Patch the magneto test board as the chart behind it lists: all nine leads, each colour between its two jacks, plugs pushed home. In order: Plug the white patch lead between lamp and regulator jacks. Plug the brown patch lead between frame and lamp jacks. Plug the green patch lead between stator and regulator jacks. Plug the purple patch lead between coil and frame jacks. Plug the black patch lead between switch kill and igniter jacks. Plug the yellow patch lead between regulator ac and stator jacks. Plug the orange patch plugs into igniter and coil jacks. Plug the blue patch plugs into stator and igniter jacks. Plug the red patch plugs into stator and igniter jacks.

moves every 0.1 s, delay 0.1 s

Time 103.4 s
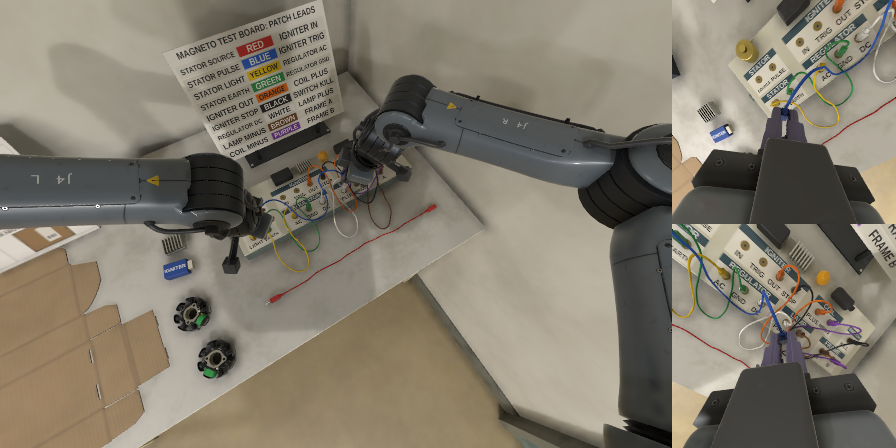C567 R506645346473592527520478595011e587565291 L454645315489592537594522472011e402541273 E497566

R460508508500509516500 L490509525515491492500e478531494
R463511508500510517500 L490511524515491492500e480529493
R466514507500510517500 L492513522514491492500e482532493
R470517506501509517500 L493517520514491492500e483535492
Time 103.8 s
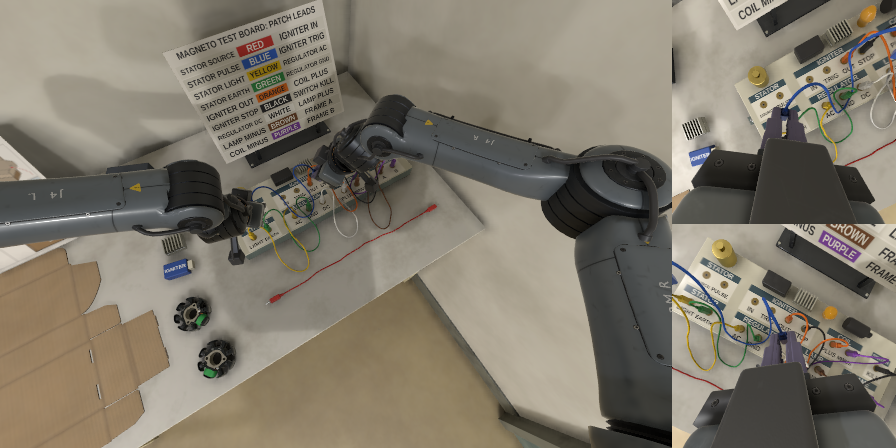C566 R487648349455584532539486591011e582575292 L449648327493583555598515491011e392554270 E497566

R474520505501509516500 L493520518515491492500
R479523505500509515500 L495523514514492493500
R484526504500507513500 L496526510511494494500e491530492
R491526502501504507500 L497526506506497496500e494525493
